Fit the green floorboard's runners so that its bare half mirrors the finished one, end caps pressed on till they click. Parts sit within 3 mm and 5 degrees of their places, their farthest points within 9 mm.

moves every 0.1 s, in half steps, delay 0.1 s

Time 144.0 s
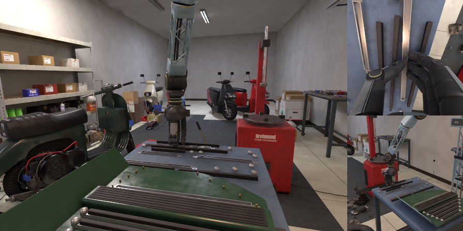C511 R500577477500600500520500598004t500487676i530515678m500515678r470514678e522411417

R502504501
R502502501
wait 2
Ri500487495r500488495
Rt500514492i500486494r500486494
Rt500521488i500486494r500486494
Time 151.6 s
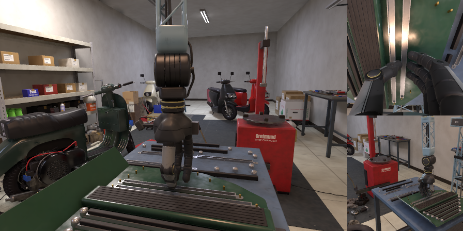C511 R497568375500600500527500596012t500479679i530515677m500515678r470515677e509384383

R473478551t500506497e484490390
R463484569e488508412
R458494587e492522451
R453498597e493534474
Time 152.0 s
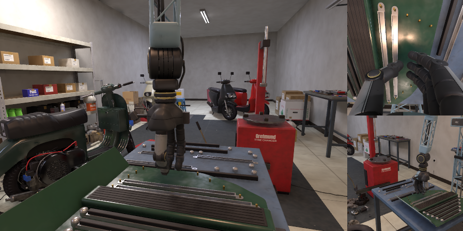C511 R492563386500600500527500596008t500484676i530515678m500515678r470515678e506381366

R449500600e496536495
R450500598t500501500e497538510
R452500599e499538524
R453506597e499546531
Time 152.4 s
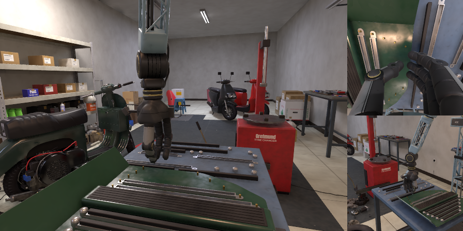C511 R482563406500600500527500596007t500485676i530515678m500515678r470515678e505388363

R453516593e502552535
R459526582e501560537
R467532566e505556537
R474528549e505550530
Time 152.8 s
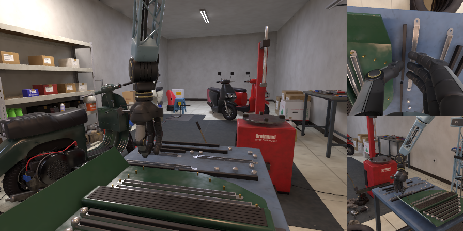C511 R473567424501600500527500596006t500485676i530515678m500515678r470515678e505399369

R485526533e505538521
R490516519e502526513
hold
R499502502
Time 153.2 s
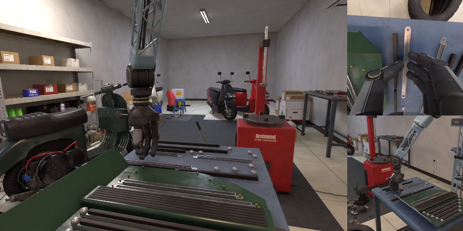C511 R470571430500600500527500596006t500485676i530515678m500515678r470515678e506408374

hold
hold
R504508502
R507516504
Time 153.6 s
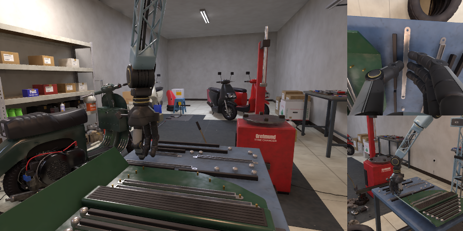C511 R470571430500600500527500596006t500485676i530515678m500515678r470515678e506408374

R508522502
R504522502
R500520500500502500500
R502518501
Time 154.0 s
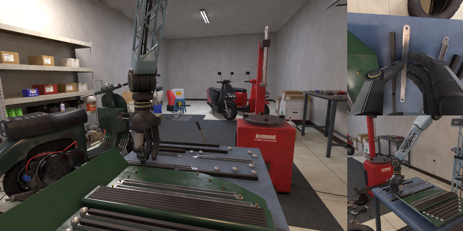C511 R471576430500600500527500596006t500485676i530515678m500515678r470515678e507411375

hold
R500504500
R500502500
hold
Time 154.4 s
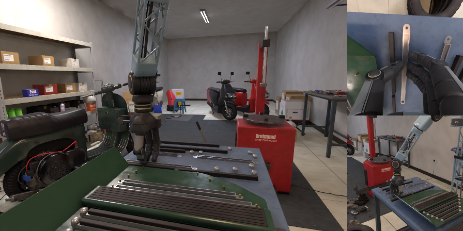C511 R471577430500600500528500596006t500485676i530515678m500515678r470515678e507413375

hold
Rt500502500i500486494r500486494
Rt500523487
Ri500487494r500486494
Ri500487493r500487493
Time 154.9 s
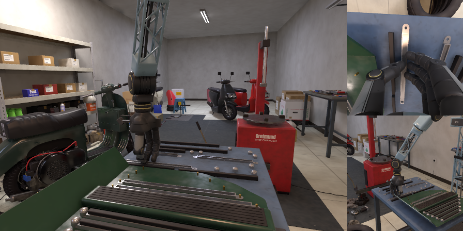C511 R471577431500600500528500596002t500490674i530508675m500515678r470508675e507413375

hold
Rt500518490
hold
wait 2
R500492500
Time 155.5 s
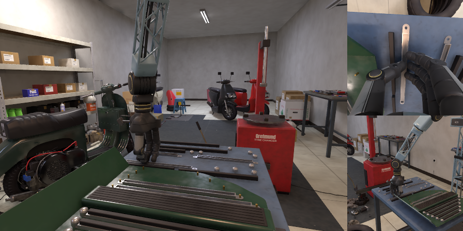C511 R471577430500600500528500596001t500490673i530509675m500515678r470509675e507413375

R501480498
R502460496
R509448491
R520446479
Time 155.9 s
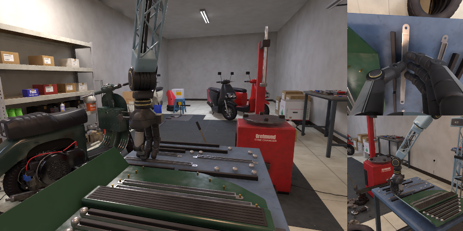C511 R471572430500600500528500596001t500490673i530509675m500515678r470509675e506409375

R532454465
R548470444e497438476
R559486427e498448474
R564496414
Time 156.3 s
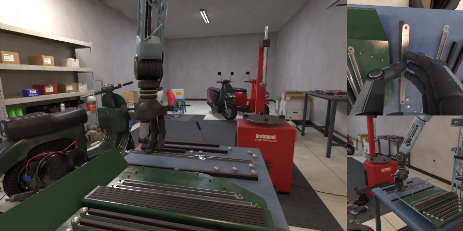C511 R478564422499600500528500596001t500490673i530509675m500515678r470509675e506395372

R557500410
R538498411
R520500415
R500500423498498499500
